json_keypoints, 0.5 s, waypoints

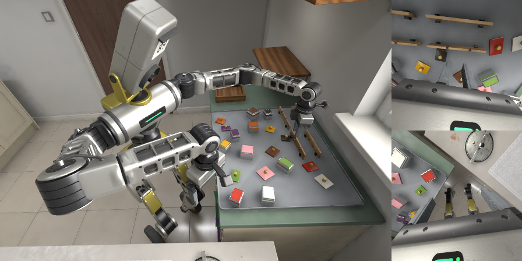R 401 -45 208, 0 0 -100, 0 -100 0, 110. L 486 474 104, 0 0 -100, 57 -82 0, 25. Base. Camera 636 -287 753, -54 50 -67, 73 67 -8
{"right": {"points": [401.4, -44.8, 327.6, 401.4, 20.3, 207.6, 401.4, -109.7, 207.6]}, "left": {"points": [485.5, 473.6, 224.3, 498.4, 455.3, 104.3, 472.7, 492.3, 104.3]}, "base": [0.0, 0.0, 0.000]}

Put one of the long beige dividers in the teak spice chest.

{"left": {"points": [495.5, 478.3, 216.2, 516.7, 471.3, 96.2, 473.8, 485.3, 96.3]}, "base": [-0.1, 0.0, 0.000]}
